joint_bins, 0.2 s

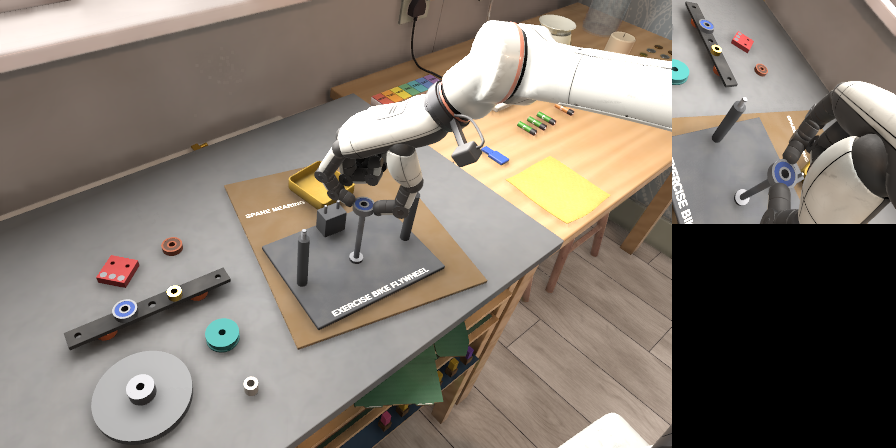R joints -6 -6 111 13 53 -62, 567 139 124, 0 0 -100, 76 64 0, 13, tips 25 42 154, 25 90 156, 9 64 89, -14 60 80, -31 59 73. Torso joints 291. Base. Camera 125 488 641, 59 -40 -70, -50 -86 7

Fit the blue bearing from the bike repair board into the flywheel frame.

128 128 130 130 126 127 0 128 128 128 128 128 128 128 128 128 128 128 128 128 128 128 128 128 128 128
